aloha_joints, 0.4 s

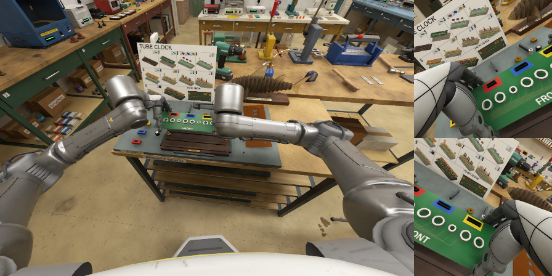R joints 54 38 -58 130 30 -106 96, 578 -67 119, 4 12 -99, 98 -19 2, 95, tips 10 -5 134, 25 107 136, 6 105 136, -11 107 131. L joints 44 46 -41 126 40 -87 60, 617 143 119, 0 -12 -99, -98 18 -2, 95, tips 10 4 134, 25 -107 136, 7 -106 136, -11 -107 131. Torso joints 720. Base. Head -4 50. Camera 133 -5 554, 64 -5 -77, -7 -100 0
[0.764, 0.802, -0.717, 2.196, 0.691, -1.512, 1.054, 0.91, 0.010, 0.004, 0.134, 0.025, -0.107, 0.136, 0.007, -0.106, 0.136, -0.011, -0.107, 0.131, 0.948, 0.657, -1.009, 2.266, 0.531, -1.848, 1.671, 0.91, 0.010, -0.005, 0.134, 0.025, 0.107, 0.136, 0.006, 0.105, 0.136, -0.011, 0.107, 0.131, 0.720, 0.000, 0.000, 0.000, -0.071, 0.869]

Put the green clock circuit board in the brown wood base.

[0.708, 0.766, -0.792, 2.298, 0.592, -1.563, 1.139, 0.77, 0.009, -0.017, 0.136, 0.024, -0.095, 0.138, 0.006, -0.100, 0.136, -0.011, -0.103, 0.132, 0.847, 0.709, -1.050, 2.395, 0.461, -1.877, 1.707, 0.77, 0.008, 0.015, 0.136, 0.024, 0.097, 0.138, 0.006, 0.100, 0.136, -0.011, 0.102, 0.132, 0.720, 0.000, 0.000, 0.000, -0.070, 0.868]
